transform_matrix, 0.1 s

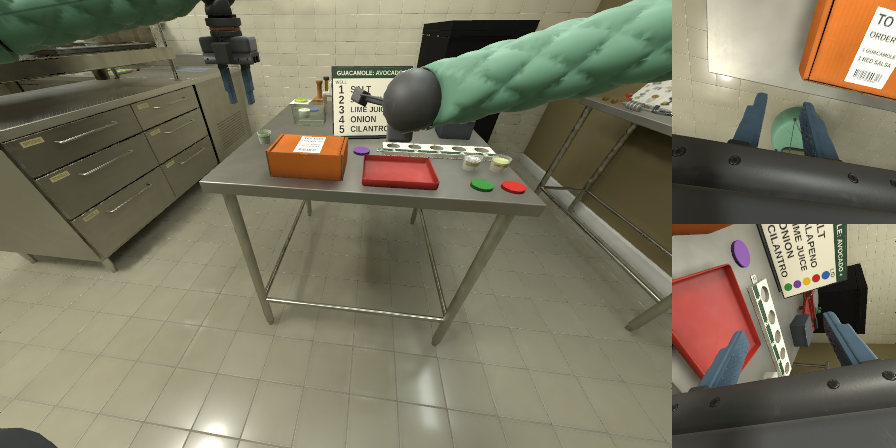R 750 -55 187, 94 -1 -35, 35 0 94, 80. L 772 324 213, 3 0 -100, -1 -100 0, 36. Base. Camera 146 12 345, 77 9 -63, 12 -99 0
right matrix: 0.010 0.346 0.938 0.750 1.000 -0.004 -0.010 -0.055 0.000 0.938 -0.346 0.187; gripper: 0.080
left matrix: 0.999 -0.010 0.033 0.772 -0.010 -1.000 -0.003 0.324 0.033 0.003 -0.999 0.213; gripper: 0.036
base: 0.000 0.000 0.000

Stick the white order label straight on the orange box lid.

done
